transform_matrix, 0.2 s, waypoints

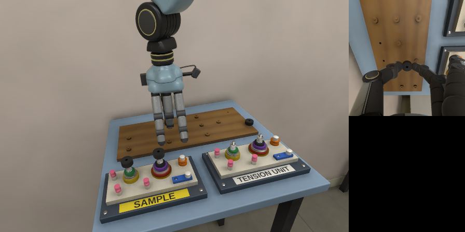R 698 -132 79, 1 -1 -100, -79 61 -1, 21, tips 0 -22 176, 30 111 168, 0 21 178, -30 103 172. Base. Camera 306 201 382, 64 -59 -50, -71 -70 -8
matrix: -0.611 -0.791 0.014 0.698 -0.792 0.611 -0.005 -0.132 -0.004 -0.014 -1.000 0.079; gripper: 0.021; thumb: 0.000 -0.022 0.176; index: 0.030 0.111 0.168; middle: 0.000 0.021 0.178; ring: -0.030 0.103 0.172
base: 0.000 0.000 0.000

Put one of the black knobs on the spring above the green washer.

matrix: -0.339 -0.941 0.006 0.599 -0.941 0.339 0.000 -0.144 -0.002 -0.006 -1.000 0.101; gripper: 0.006; thumb: 0.000 -0.017 0.174; middle: 0.000 0.013 0.175
base: -0.001 0.000 0.000
